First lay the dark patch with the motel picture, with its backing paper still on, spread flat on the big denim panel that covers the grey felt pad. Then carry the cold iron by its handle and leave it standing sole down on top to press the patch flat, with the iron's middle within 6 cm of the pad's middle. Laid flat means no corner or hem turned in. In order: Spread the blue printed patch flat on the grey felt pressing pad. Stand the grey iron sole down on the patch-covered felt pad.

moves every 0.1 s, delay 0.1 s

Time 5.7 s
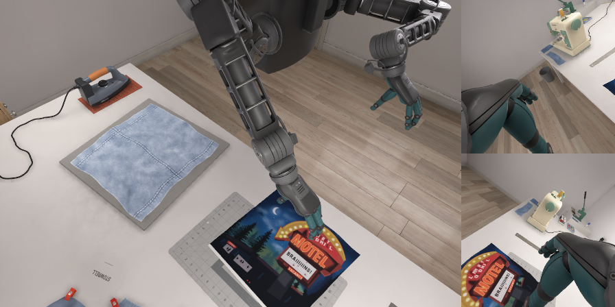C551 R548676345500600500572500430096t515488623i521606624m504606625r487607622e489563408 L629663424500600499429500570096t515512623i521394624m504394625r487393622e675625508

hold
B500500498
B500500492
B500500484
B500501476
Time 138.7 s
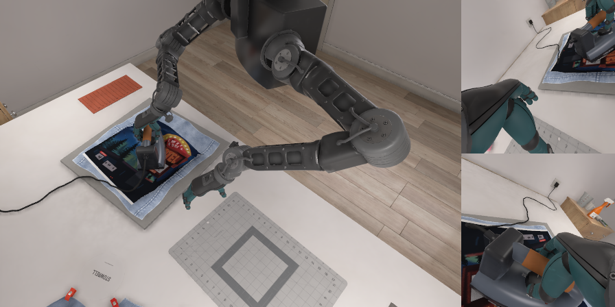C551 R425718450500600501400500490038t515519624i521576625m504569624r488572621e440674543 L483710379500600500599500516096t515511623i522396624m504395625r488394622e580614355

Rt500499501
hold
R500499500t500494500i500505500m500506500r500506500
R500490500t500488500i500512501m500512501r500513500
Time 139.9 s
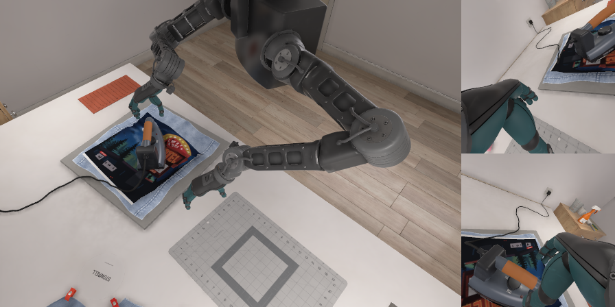C551 R431690456500600500400500490070t515504625i521589625m504589625r488590622e435668543 L484710379500600500599500516096t515511623i522396624m504395625r488394622e580614355

R516468520e473442510
R514475517e481452508
R511482513e489466506
R506489507e495481503
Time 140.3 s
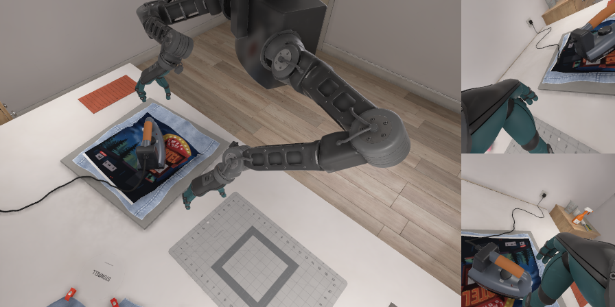C551 R437678464499600500400499490070t515504625i521589625m504589625r488590622e425647547 L483710379500600500599500516096t515511623i522396624m504395625r488394622e580614355

R502496503e498493502
L500500500
hold
hold
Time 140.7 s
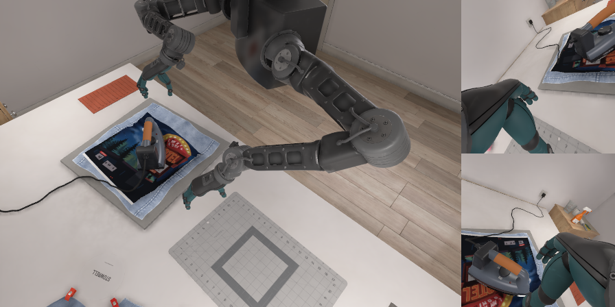C551 R438676465499600501400499490070t515504625i521589625m504589625r488590622e424642548 L484710379500600500599500516096t515511623i522396624m504395625r488394622e580614355

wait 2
R501502499
hold
R501502499
hold
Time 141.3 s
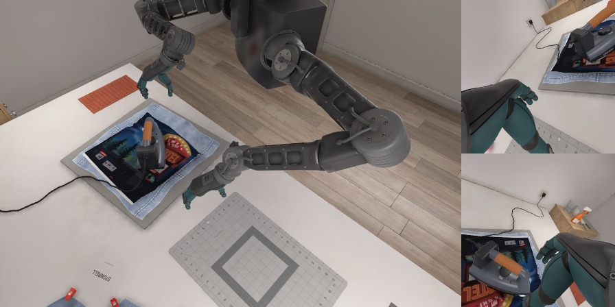C551 R439676465499600501400500490070t515504625i521589625m504589625r488590622e424643548 L484710379500600500599500516096t515511623i522396624m504395625r488394622e580614355

R500500500
hold
hold
hold
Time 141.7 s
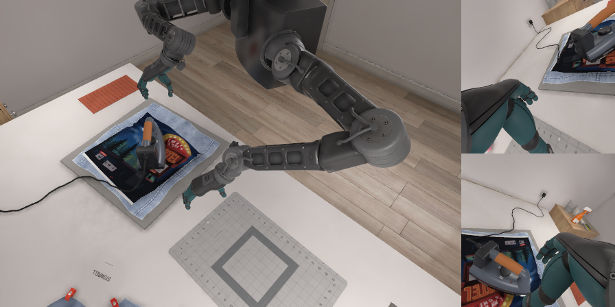C551 R439676465499600501400500490070t515504625i521589625m504589625r488590622e424643548 L483710379500600500599500516096t515511623i522396624m504395625r488394622e580614355

hold
hold
hold
hold
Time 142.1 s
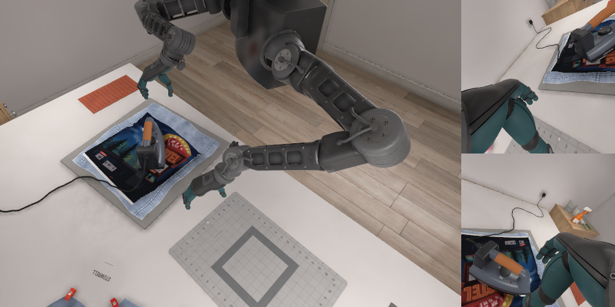C551 R439676465499600501400500490070t515504625i521589625m504589625r488590622e424643548 L483710379500600500599500516096t515511623i522396624m504395625r488394622e580614355

hold
hold
hold
hold
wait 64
done
